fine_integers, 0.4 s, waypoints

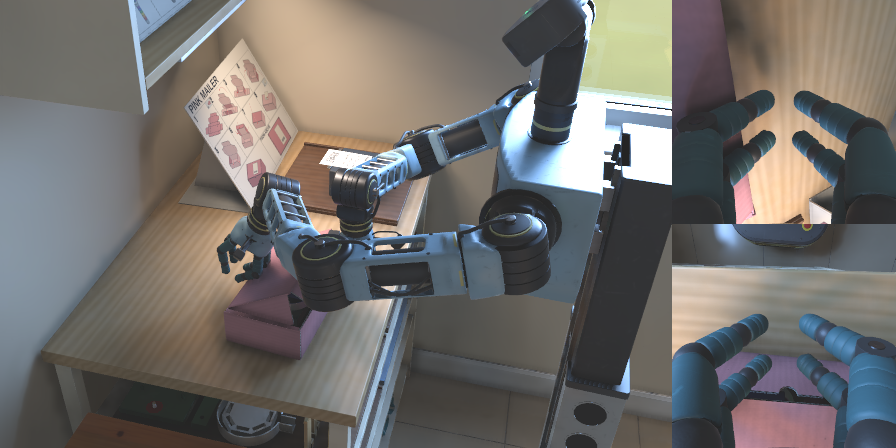R 348 29 100, -7 0 -100, -8 100 1, 22, tips 19 -19 131, 19 19 131, -19 19 132, -19 -18 131. L 602 27 85, 43 -3 -90, 90 -6 43, 13, tips 18 15 131, 19 -15 131, -19 -15 131, -19 15 131. Base. Camera 70 1157 1062, 23 -79 -58, -96 -29 1
34825,2853,9978,1198,-30673,-105,2202,1895,-1910,13092,1857,1912,13125,-1857,1851,13159,-1857,-1821,13114,60183,2718,8497,20306,19089,4285,1344,1820,1482,13115,1857,-1481,13089,-1857,-1466,13081,-1857,1497,13079,0,0,0

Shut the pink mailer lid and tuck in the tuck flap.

38466,2587,9124,1355,-32521,190,2155,1896,-1918,13089,1857,1929,13120,-1857,1866,13154,-1857,-1911,13133,60142,2772,8249,20145,19225,4275,1880,1822,1532,13109,1857,-1978,13267,-1857,-1834,13163,-1857,1527,13089,17,22,-4
